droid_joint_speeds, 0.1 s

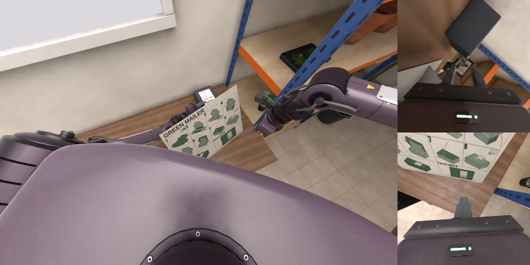R joints 97 51 -108 119 -65 -1 87, 418 -142 1047, 7 20 -98, 94 -34 0, 0. L joints 9 36 -51 83 15 6 159, 567 118 906, 85 -47 -23, 43 38 82, 38. Torso joints 871. Base. Camera 113 17 1559, 40 12 -91, 28 -96 0

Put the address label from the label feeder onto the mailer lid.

[0.03, 0.01, 0.01, 0.00, -0.02, 0.04, 0.00, 1.00, 0.17, -0.48, 0.38, -0.40, -0.48, 0.00, -0.27, 0.68, -0.015, 0.000, 0.000, 0.00]
